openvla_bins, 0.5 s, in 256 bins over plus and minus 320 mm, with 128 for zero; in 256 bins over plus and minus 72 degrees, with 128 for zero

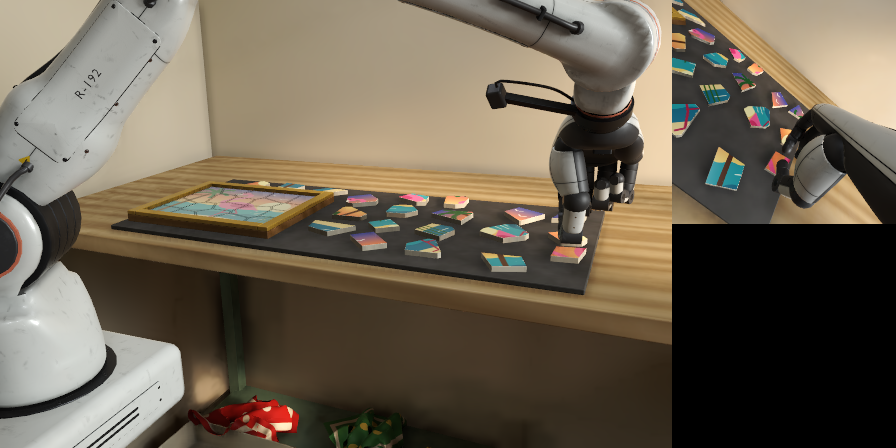R 311 22 843, 3 96 30, 33 -29 90, 3, tips 24 49 155, 26 85 157, 9 61 100, -14 58 88, -30 56 80. Camera 309, -3 -96 -29

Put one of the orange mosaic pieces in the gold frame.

128 128 128 128 128 128 42 128 126 127 128 130 128 128 128 129 128 128 130 128 128 129
